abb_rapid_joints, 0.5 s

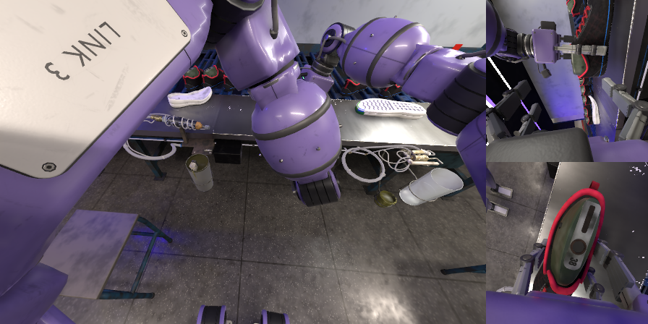R joints 116 54 -75 54 -74 84 -71, 768 -149 52, -3 26 -97, 99 11 0, 69. L joints 148 15 -127 111 -150 106 -121, 639 -116 143, 100 5 1, 1 0 -100, 128. Torso joints 303. Camera 213 6 423, 64 5 -77, 8 -100 0
T_ROB_R: MoveAbsJ [115.6,53.8,-74.8,53.8,-74.1,83.5,-71.2], vmax, fine, tool0;
T_ROB_R: g_MoveTo 68.9;
T_ROB_L: MoveAbsJ [148.4,14.6,-127.0,111.1,-149.6,105.6,-121.0], vmax, fine, tool0;
T_ROB_L: g_MoveTo 128.0;
Set_torso [302.9];

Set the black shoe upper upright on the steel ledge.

T_ROB_R: MoveAbsJ [115.1,53.0,-75.4,53.2,-74.9,83.4,-71.1], vmax, fine, tool0;
T_ROB_R: g_MoveTo 59.1;
T_ROB_L: MoveAbsJ [148.4,14.6,-127.0,111.1,-149.6,105.7,-121.0], vmax, fine, tool0;
